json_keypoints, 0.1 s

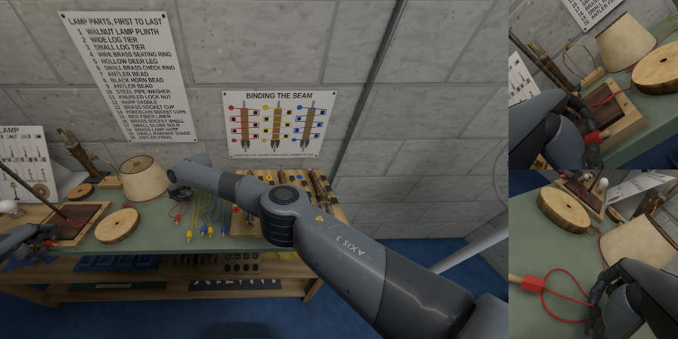R 587 287 745, 5 -1 -100, 20 98 0, 0, tips 17 39 107, 24 50 108, 6 44 67, -13 42 59. L 398 641 762, 28 1 -96, -96 -8 -28, 4, tips 17 -30 107, 25 -58 109, 6 -44 69, -13 -40 61. Base. Head 0 40. Camera 135 0 1285, 77 0 -64, 0 -100 0
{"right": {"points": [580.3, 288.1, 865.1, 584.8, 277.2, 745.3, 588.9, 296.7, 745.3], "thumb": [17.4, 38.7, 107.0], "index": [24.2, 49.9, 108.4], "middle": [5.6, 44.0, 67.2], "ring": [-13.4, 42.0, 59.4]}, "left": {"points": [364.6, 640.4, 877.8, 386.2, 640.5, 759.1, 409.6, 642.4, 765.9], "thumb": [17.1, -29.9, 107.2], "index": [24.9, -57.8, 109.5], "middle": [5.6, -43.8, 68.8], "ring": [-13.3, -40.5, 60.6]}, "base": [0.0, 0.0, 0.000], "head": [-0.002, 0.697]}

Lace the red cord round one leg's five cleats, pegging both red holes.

{"right": {"points": [580.4, 288.1, 865.1, 585.1, 277.1, 745.3, 589.2, 296.7, 745.3], "thumb": [17.4, 39.7, 106.0], "index": [24.2, 49.9, 107.4], "middle": [5.6, 44.0, 69.2], "ring": [-13.4, 41.0, 61.4]}, "left": {"points": [364.7, 639.6, 878.5, 388.4, 639.9, 760.4, 407.6, 641.4, 766.0], "thumb": [18.2, -33.0, 106.3], "index": [24.9, -53.7, 107.4], "middle": [5.6, -43.8, 66.5], "ring": [-13.2, -41.5, 59.3]}}
